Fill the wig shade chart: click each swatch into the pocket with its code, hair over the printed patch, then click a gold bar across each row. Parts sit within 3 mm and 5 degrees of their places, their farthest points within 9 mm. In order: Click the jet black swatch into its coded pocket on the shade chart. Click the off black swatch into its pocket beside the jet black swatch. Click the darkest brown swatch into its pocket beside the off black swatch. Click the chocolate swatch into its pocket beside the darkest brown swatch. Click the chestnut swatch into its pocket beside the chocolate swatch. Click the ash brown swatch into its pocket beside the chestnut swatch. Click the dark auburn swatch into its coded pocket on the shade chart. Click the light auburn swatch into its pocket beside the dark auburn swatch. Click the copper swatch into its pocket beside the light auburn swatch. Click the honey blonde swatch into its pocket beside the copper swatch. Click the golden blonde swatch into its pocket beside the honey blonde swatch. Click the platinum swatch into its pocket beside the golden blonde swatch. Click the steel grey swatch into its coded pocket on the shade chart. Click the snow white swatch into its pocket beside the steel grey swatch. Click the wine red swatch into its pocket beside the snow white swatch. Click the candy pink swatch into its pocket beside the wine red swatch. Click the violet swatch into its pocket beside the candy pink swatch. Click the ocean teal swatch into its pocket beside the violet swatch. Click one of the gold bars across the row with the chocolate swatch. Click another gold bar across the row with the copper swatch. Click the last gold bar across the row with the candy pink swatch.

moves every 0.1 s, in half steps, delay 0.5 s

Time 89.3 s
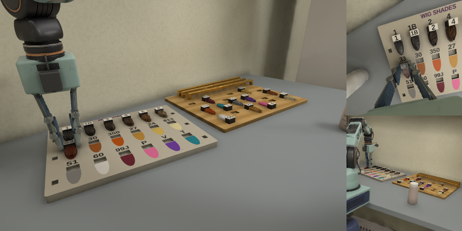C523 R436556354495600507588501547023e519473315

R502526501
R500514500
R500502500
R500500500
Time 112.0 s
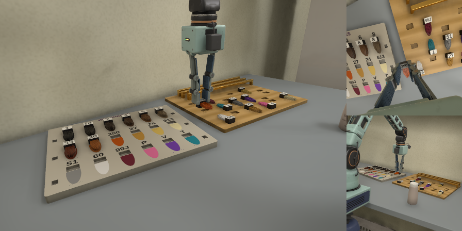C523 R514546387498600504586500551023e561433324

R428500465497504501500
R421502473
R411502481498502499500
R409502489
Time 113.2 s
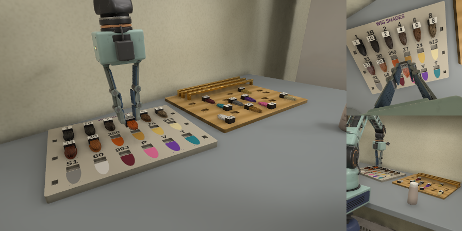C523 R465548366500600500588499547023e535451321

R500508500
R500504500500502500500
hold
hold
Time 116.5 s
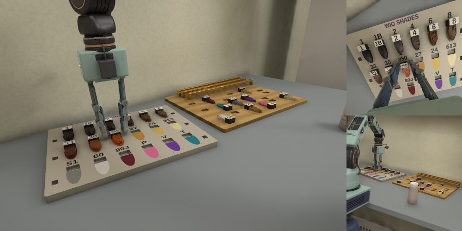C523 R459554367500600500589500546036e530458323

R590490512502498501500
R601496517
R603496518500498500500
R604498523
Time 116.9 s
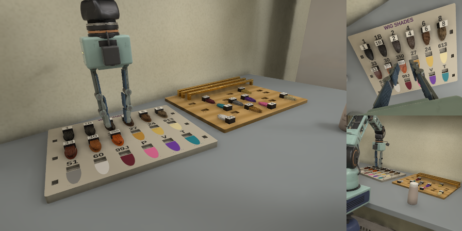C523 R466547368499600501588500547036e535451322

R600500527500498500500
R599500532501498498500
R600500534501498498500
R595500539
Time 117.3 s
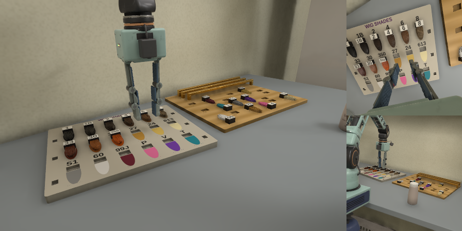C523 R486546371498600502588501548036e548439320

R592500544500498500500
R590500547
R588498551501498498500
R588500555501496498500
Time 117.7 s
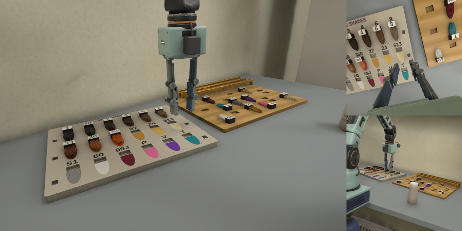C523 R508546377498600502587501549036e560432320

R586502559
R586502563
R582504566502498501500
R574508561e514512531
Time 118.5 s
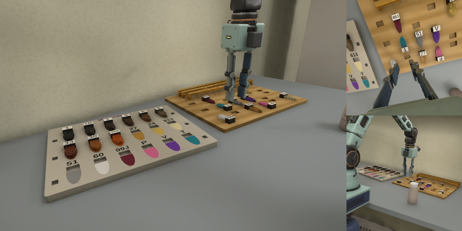C523 R546547401498600503585500552036e574430330

R502516504501498498500
R500510500
R500506500
hold
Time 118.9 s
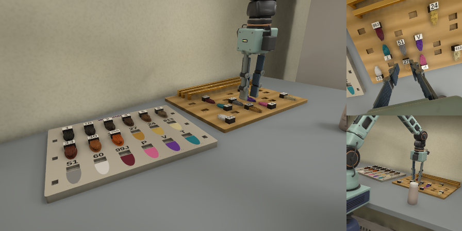C523 R556551409497600503585501552036e576434336

hold
hold
hold
hold
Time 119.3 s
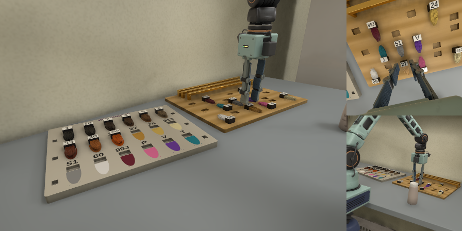C523 R557554410498600503585500553036e575435337

hold
R498506499
R498512499
R498514499
R500514500
R501512498
R501508498
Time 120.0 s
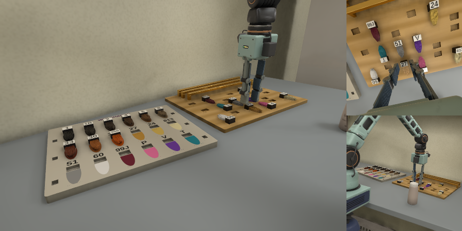C523 R557554410498600503585500553036e575435337

R500504500
hold
hold
R500500500500500500464
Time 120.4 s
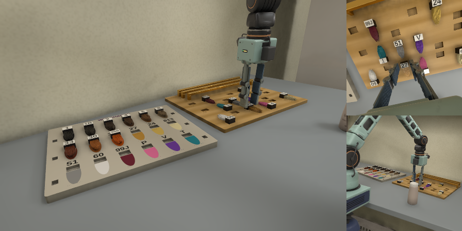C523 R557557410498600503585500553036e575436338

hold
hold
hold
hold
hold
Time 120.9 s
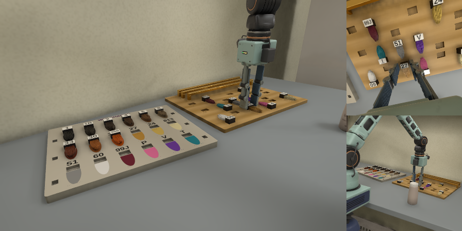C523 R557558410498600503585500553036e575436339

R500498500
R500486500
R500474500
R496464495
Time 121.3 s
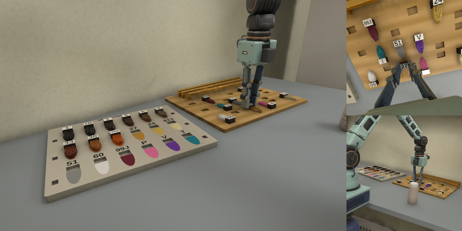C523 R556558410498600503585500553023e575436339

R488460489
R474464476500502500500
R458472464
R439482449498502499500
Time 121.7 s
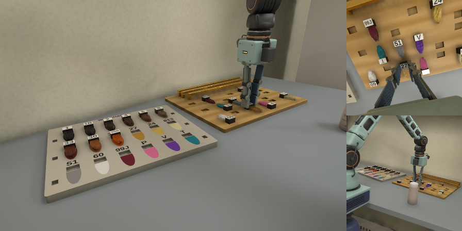C523 R557556410498600503585500553023e575435337

R426490437
R420498435498502499500
R418500439
R414502441497502501500
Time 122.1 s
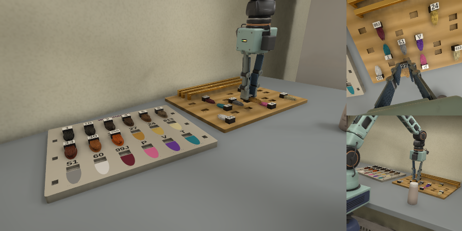C523 R553548406498600504585500552023e575431331

R413500447
R411500454498502499500
R408500459498504499500
R404500466
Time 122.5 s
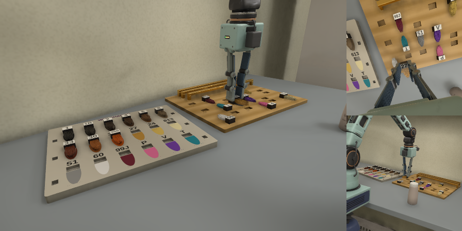C523 R536546393499600503586500551023e570429324

R404502470499502502500
R401502475499502502500
R396500480
R396502484500502500500
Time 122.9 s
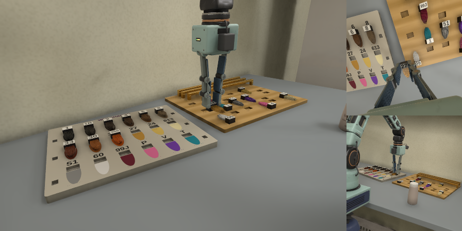C523 R517546382499600502587500550023e562431321

R399506488
R413516491499502502500
R435522493
R460524498
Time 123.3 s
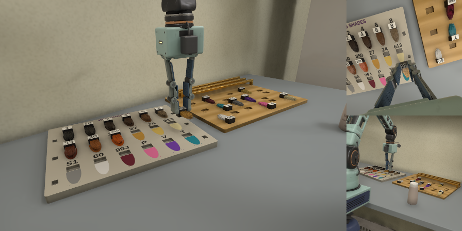C523 R496546376499600501588500548023e551437321

R476524498
R491520499
R497516501
R502508501
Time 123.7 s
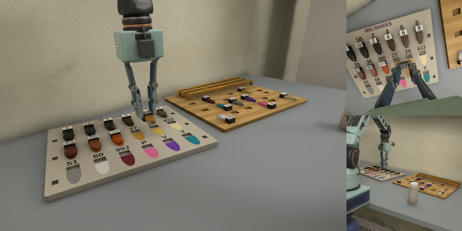C523 R475548373500600500588500547023e540448324

R502504501
R500500500500502500500
hold
hold
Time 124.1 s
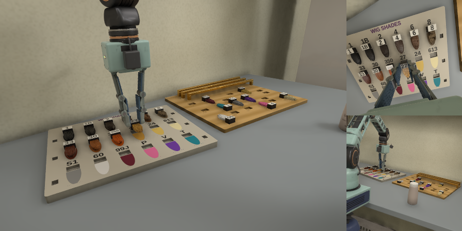C523 R471553373499600501588501547023e537451324

hold
hold
R499502502
R499506502
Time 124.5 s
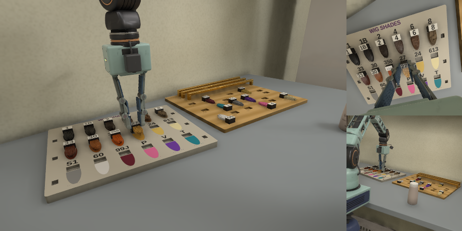C523 R471554373499600500589501546023e537451324

R502512501
R503518499
R500514500
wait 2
R500522500
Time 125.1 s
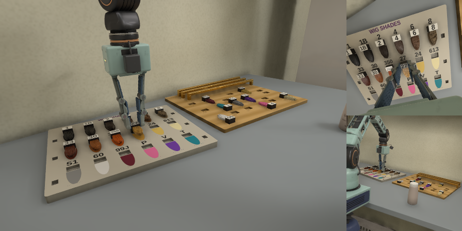C523 R471555373499600500589501546023e537452325

R501536498
R503544499
R503546499
R501536498
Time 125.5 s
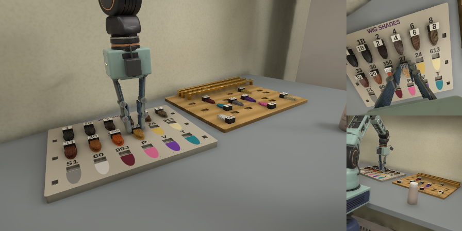C523 R471556373499600500589501546023e536452325

R500524500
R500512500
R500502500499500497500
R500500500
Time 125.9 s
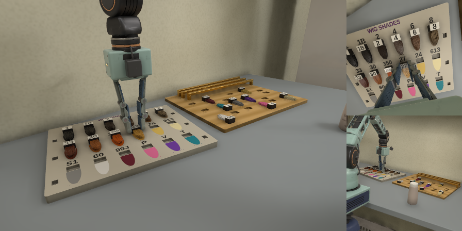C523 R471556373498600501589501546023e536452325

hold
hold
R500498500
R500496500
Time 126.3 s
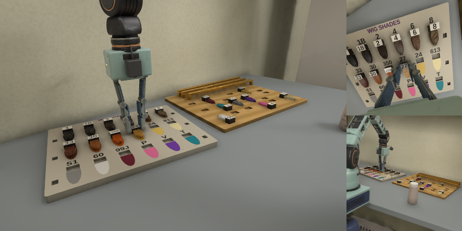C523 R471556373498600501589501546023e537452325

hold
hold
R500500500500500500500
hold
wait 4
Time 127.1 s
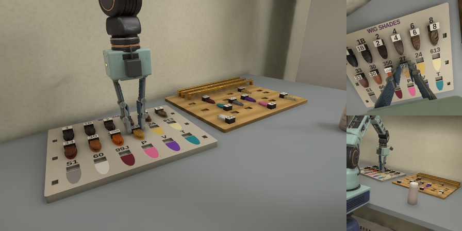C523 R471556373498600501589501546023e537452325

hold
hold
R500500500500500500513
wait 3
R500498500
R500486500
R502474501498500499500
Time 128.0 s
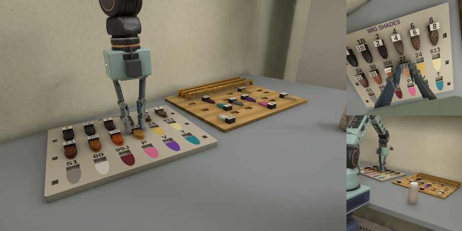C523 R471556373498600501589501546031e537452325

R508466502
R518464505
R538470510
R558476515501498498500
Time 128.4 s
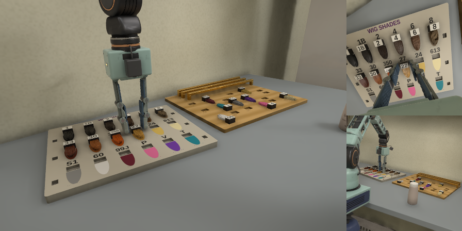C523 R471555373499600501589501546036e537451324

R581486523
R598492531500498500500
R605498535
R602498535500498500500
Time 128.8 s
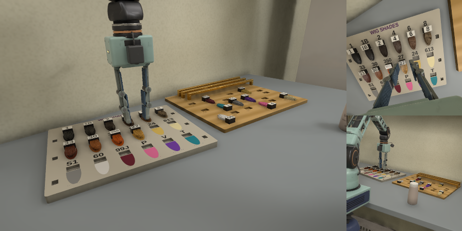C523 R475548374499600500589501546036e541447324

R598500538
R596500541
R593500547501498498500
R586500552
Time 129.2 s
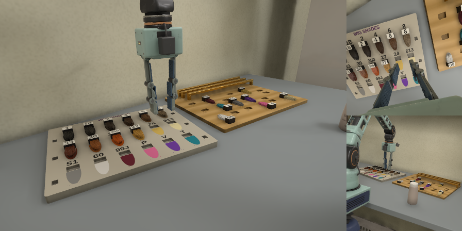C523 R495546380499600501588501548036e552438324

R583500557
R578500561500498500500
R575500566502498501500
R569500569
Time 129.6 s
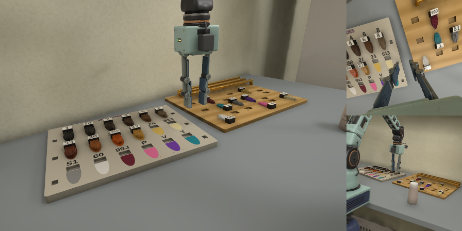C523 R516546389499600502587500549036e562433326

R563500575
R561502583501498498500
R559502587
R553500588502498501500
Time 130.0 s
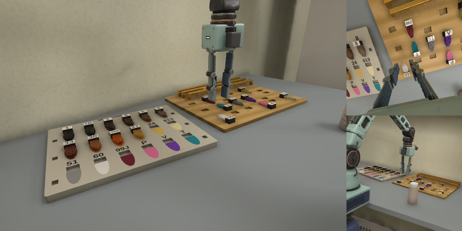C523 R534546402498600502587500550036e568434332

R550500593
R546502596502498501500
R543504598
R541508597503498499500
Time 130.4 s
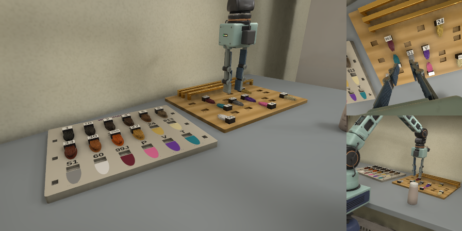C523 R547546420499600502586500551036e572440342

R533516583
R523520564
R514522540
R508522523
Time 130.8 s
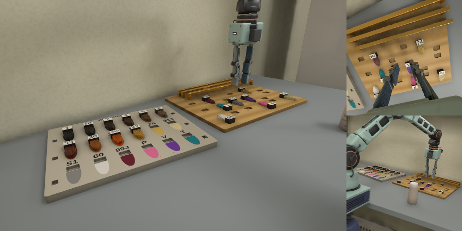C523 R558546441498600502585500552036e576453356

R503518511
R499512502502498501500
R498506499
R500502500
